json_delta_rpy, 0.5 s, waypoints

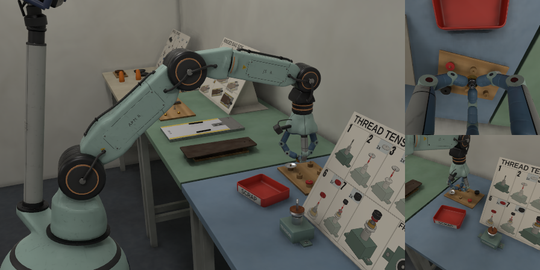R 554 -225 74, -2 0 -100, 60 80 -1, 17, tips 0 -18 132, 14 8 133, -14 8 132. Base. Camera -444 -1064 661, 56 74 -36, 79 -62 -5

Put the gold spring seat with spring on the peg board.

{"arm": {"position": {"x": 3.2, "y": 2.5, "z": -6.0}, "rotation": {"roll": 0.1, "pitch": -0.3, "yaw": 0.0}, "grip": 0.02, "thumb": {"thumb_x": 0.0, "thumb_y": 6.9, "thumb_z": -4.1}, "index": {"index_x": -9.0, "index_y": -5.0, "index_z": -6.9}, "middle": {"middle_x": 8.9, "middle_y": -5.0, "middle_z": -6.0}}, "base": {"forward": -0.1, "left": 0.1, "turn_left": 0.0}}
